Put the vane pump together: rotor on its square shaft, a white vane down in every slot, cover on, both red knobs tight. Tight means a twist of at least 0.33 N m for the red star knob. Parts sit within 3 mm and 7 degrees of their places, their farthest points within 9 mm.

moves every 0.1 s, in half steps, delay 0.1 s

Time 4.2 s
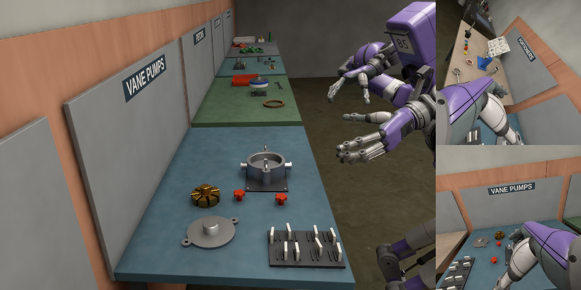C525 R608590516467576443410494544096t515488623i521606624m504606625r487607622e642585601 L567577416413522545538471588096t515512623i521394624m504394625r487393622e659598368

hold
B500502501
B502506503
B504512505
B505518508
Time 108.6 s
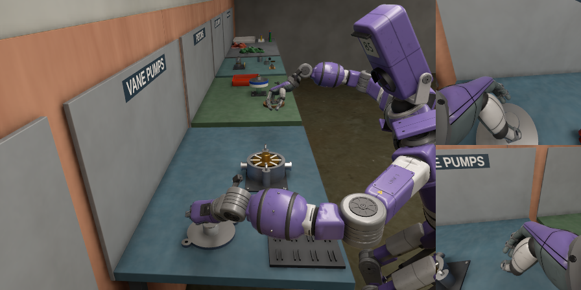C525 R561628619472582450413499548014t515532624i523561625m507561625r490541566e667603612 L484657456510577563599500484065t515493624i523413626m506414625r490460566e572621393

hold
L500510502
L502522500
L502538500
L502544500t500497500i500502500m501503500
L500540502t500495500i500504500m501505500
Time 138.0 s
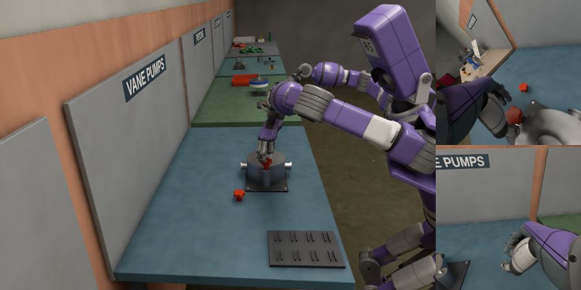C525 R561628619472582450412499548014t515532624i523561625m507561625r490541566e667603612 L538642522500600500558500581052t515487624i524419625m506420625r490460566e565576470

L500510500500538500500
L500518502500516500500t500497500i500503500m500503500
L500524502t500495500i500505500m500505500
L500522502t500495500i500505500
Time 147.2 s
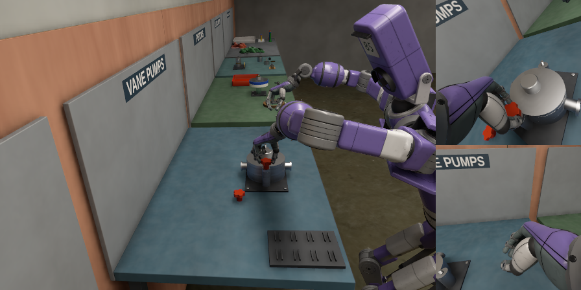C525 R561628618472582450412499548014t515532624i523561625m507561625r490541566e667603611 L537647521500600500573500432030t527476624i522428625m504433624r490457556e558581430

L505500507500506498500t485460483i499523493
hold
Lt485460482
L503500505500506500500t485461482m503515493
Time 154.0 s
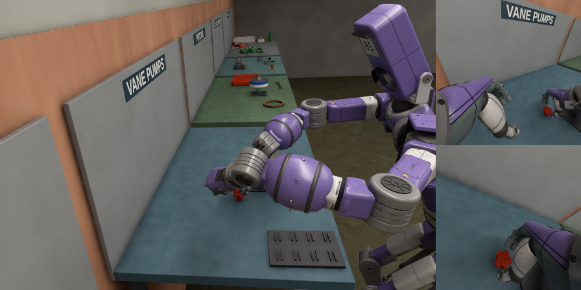C525 R510665501500600500422500562050t515514624i523579625m507580625r490541566e585610538 L501628446523582552591500459053t515487624i524419626m506419625r490460566e580602384

R500516500m500495500
Rt500505500m500499500
Rt500501500m500499500
Rt500504500i500497500m500498500
Rt501510498i500493499m500494499r500500498
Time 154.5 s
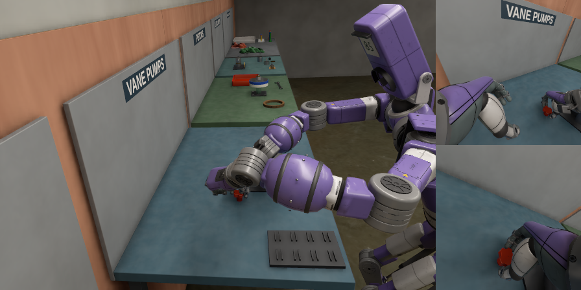C525 R510667501500600500422500562040t515520625i523575625m507575625r490541566e585611538 L501628446523582552591500459053t515487624i524419626m506419625r490460566e580602384

Rt501518496i499490499m499490498r500500497
Rt501520495i499489498m499490497
Rt501520495i499488498m499489497r500500497
Rm500489497r500500497
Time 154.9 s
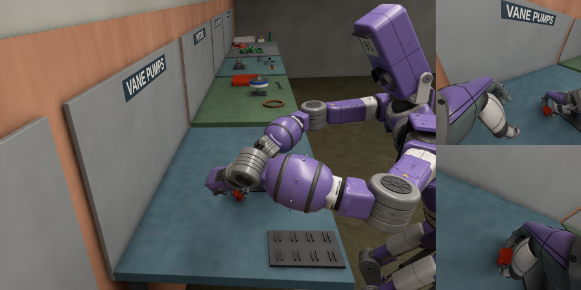C525 R510667501500600500422500562034t515523624i523572625m506572625r490541563e585611538 L501628446523582552591500459053t515487624i524419626m506419625r490460566e580602384

hold
Rt502521494m500490497r500500497
hold
R500498500
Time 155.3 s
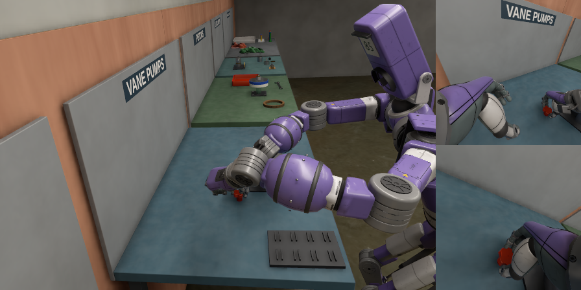C525 R510667501500600500422500562033t515523624i524571626m506571625r490541559e585611538 L501628446523582552591500459053t515487624i524419626m506419625r490460566e580602384

R502482502r500501498
R503462505502498500500
R506432515502490500500
R512410526500482500500r500501499
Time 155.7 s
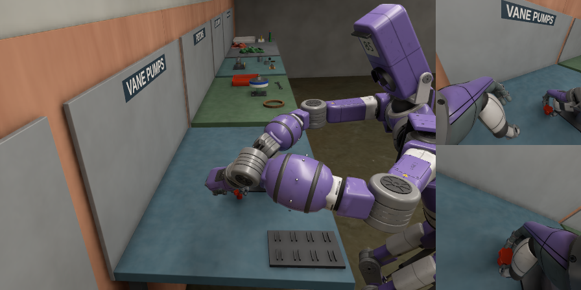C525 R511663502500600501421500561033t515523624i524572626m506571625r490542557e585607541 L501628446523582552591500459053t515487624i524419626m506419625r490460566e580602384

R523408548498476500500
R534420566498474500500
R543442584500472500500
R548458593500472500500
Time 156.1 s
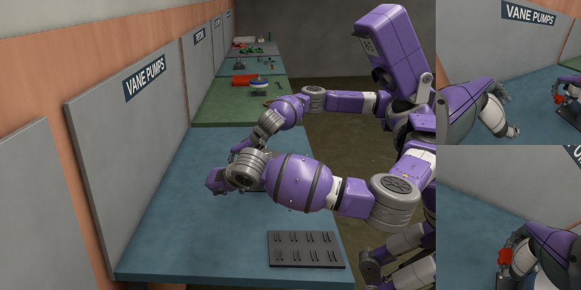C525 R516645512499600500412499547033t515523624i524572626m506571625r490542556e590598561 L501628446523582552591500459053t515487624i524419626m506419625r490460566e580602384

R551468599500470498500
R552468602500470498500
R550468601500472498500
R550470601498472498500
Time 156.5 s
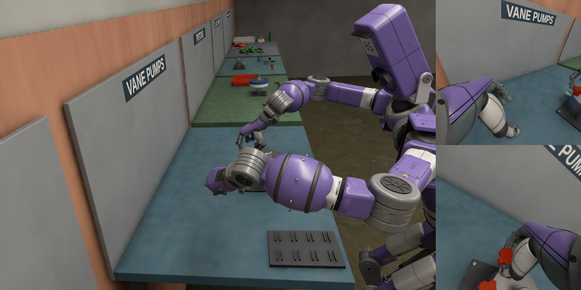C525 R526638532499600501404499527033t515523624i524572626m506571625r490542556e604596584 L501628446523582552591500459053t515487624i524419626m506419625r490460566e580602384

R550472601498472498500
R551474599500472500500
R549484597500472500500
R546500591500474500500
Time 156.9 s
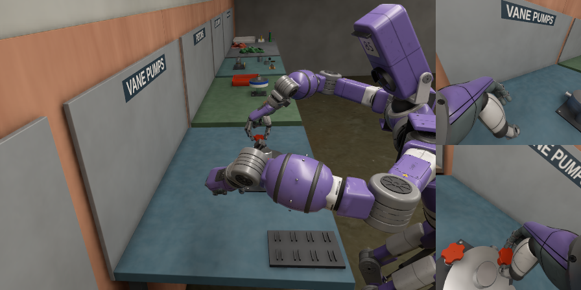C525 R537632553499600500400499507033t515523624i524572626m506571625r490542556e622597600 L501628446523582552591500459053t515487624i524419626m506419625r490460566e580602384

R534518566500480498500
R522532542500484498500
R509534520
R503526509
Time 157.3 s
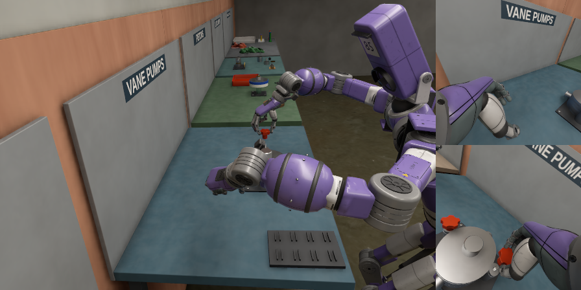C525 R543636565500600500400500493033t515523624i524572626m506571625r490542556e632601605 L501628446523582552591500459053t515487624i524419626m506419625r490460566e580602384

R501516504
R500506500500500500500
R500502500
hold
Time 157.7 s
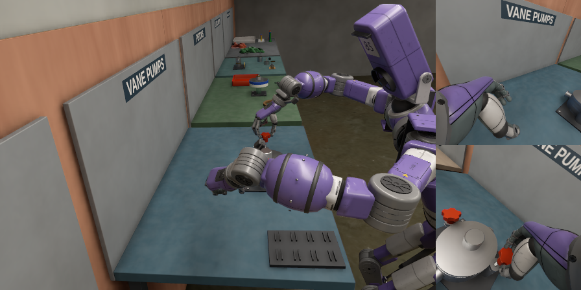C525 R544639566500600500400500493033t515523624i524572626m506571625r490542556e633602606 L501628446523582552591500459053t515487624i524419626m506419625r490460566e580602384

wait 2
R500502500
R500506498
R500512498
R498516500
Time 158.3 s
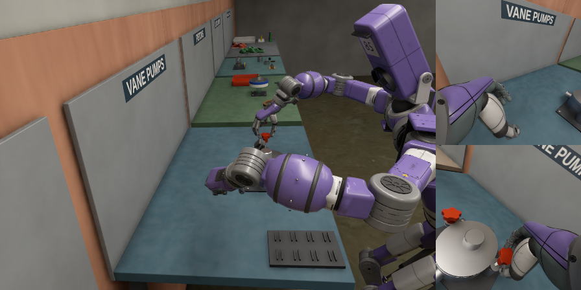C525 R544640566500600500400500493033t515523624i524572626m506571625r490542556e633603606 L501628446523582552591500459053t515487624i524419626m506419625r490460566e580602384

R498518500
R500516500
R500512498
R500508500
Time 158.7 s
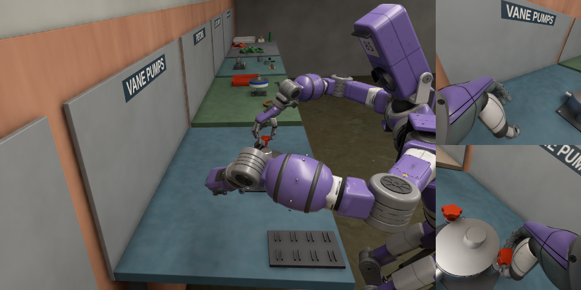C525 R543644566500600500400500493033t515523624i524572626m506571625r490542556e633604606 L501628446523582552591500459053t515487624i524419626m506419625r490460566e580602384

hold
Rt501520495i498488497m500490497r499501499
hold
hold
R500506500
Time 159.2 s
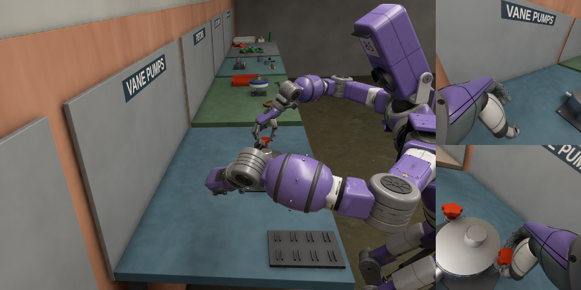C525 R543644566500600500400500493034t515523624i523571625m506571625r489543555e633604606 L501628446523582552591500459053t515487624i524419626m506419625r490460566e580602384

R500510500500504500500
R500510500500522500500
R500504500500546500500
R500502500500574498500
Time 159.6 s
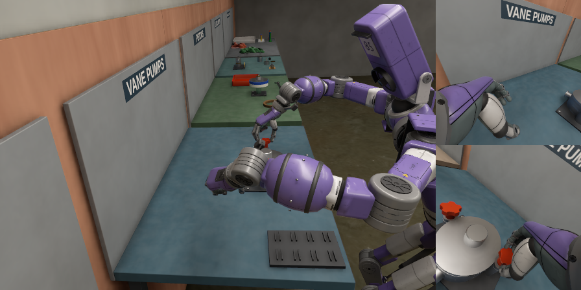C525 R543646566500600500400500503034t515522624i523571625m506571625r489543555e631604605 L501628446523582552591500459053t515487624i524419626m506419625r490460566e580602384

R498502500500588498500
R498502498502584500500
R500502500502568500500t502516496i499492498m500493498
R500502500500540500500t501506499i500497499m500498499
